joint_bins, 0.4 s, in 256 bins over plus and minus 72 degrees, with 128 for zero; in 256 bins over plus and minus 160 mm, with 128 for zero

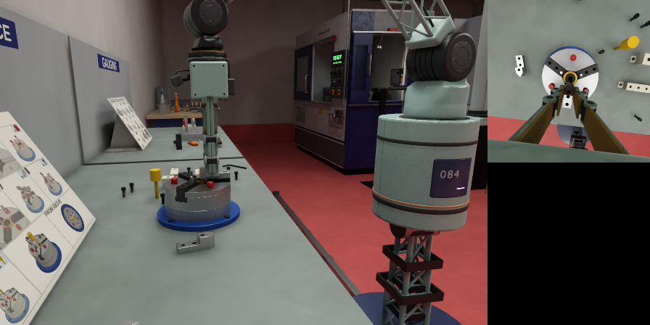R joints 77 41 109 0 30 13, 194 -716 123, 0 0 -100, -100 0 0, 24. Torso joints 219. Camera 977 -755 307, -96 15 -22, 15 99 -1

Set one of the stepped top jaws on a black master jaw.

128 128 128 128 128 128 49 128
